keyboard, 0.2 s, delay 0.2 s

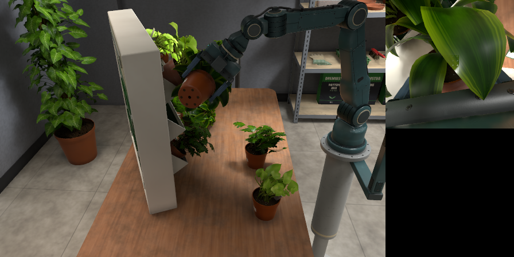R -1 386 848, -67 74 -1, 71 65 -28, 95. Camera 878, -3 53 85, 100 5 0

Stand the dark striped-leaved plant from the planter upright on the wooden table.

> d1 f1 x8
